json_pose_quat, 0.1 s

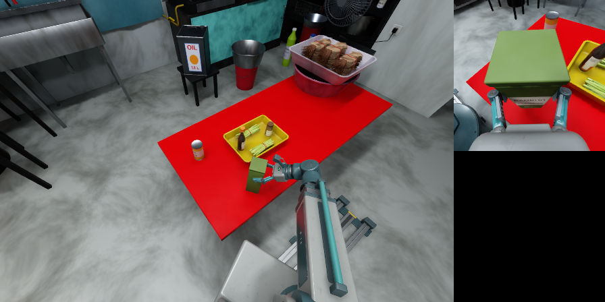R 455 300 173, -20 84 -50, 97 23 0, 67. Base. Camera 18 207 925, 51 30 -81, 51 -86 0
{"arm": {"position": [0.455, 0.300, 0.173], "rotation": [0.392, -0.537, -0.681, -0.308], "gripper": 0.067}, "base": [0.000, 0.000, 0.000]}

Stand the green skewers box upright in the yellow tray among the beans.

{"arm": {"position": [0.506, 0.313, 0.211], "rotation": [0.371, -0.580, -0.644, -0.333], "gripper": 0.061}}
